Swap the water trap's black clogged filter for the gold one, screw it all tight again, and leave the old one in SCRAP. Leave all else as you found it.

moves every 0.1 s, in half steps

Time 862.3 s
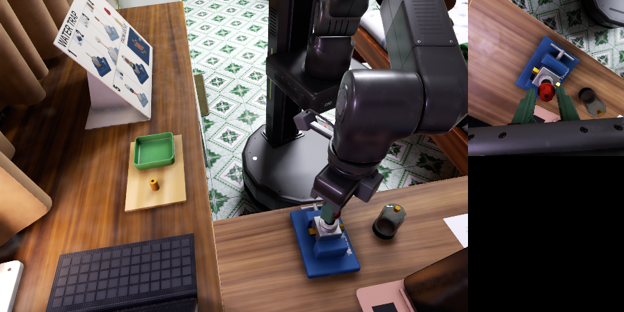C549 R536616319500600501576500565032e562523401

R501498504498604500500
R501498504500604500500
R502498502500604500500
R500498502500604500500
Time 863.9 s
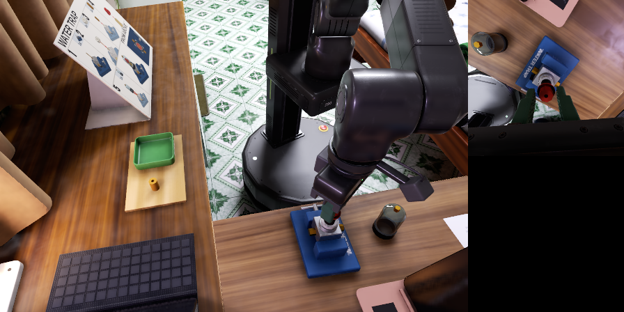C549 R536616319500600500424500435032e562522401

R500498502500562500500
hold
hold
R502498502498500500469
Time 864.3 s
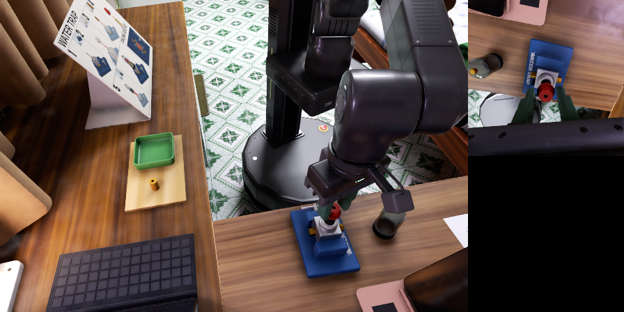C549 R536616319500600501409500459032e561523401

hold
hold
hold
hold
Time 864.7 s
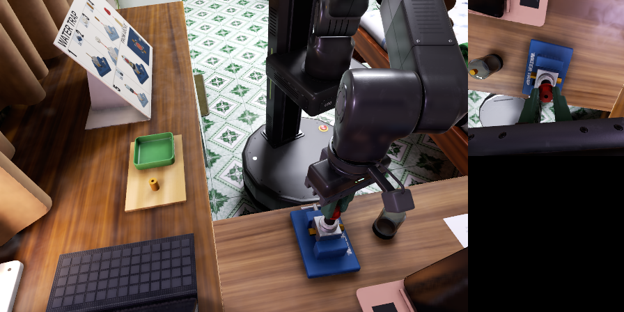C549 R536616319500600500409500459019e562522401

hold
R501498504500492500500
R501498504500456500500
R501498504500418500500
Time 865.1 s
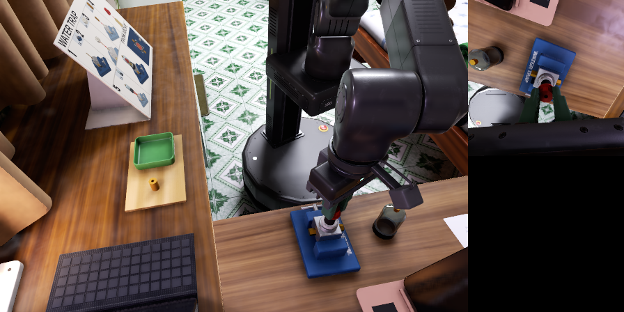C549 R536616319500600500421500439019e562522401

R500498502500400500500
R500498502500396500500
R500498502500396500500
R500498502500396500500
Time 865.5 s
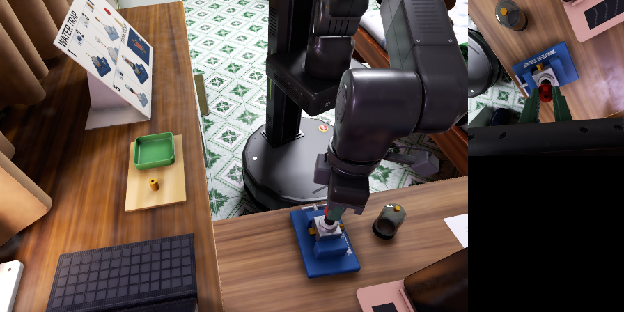C549 R536616319500600500486500401019e562522401

R500498502500396500500
R500498502500396500500
R500498502500396500500
R500498502500396500500
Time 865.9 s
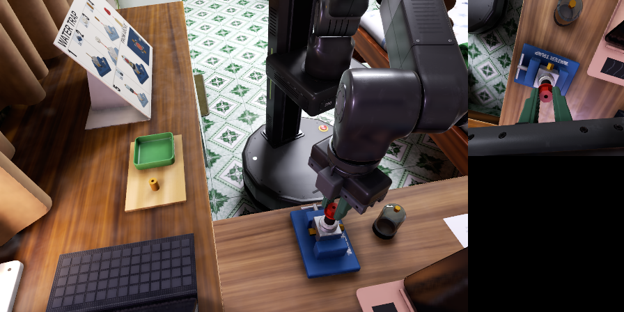C549 R536616319500600500560500420019e561522401

R500498502500396500500
R500498502500396500500
R500498502500396500500
R500498500500396500500
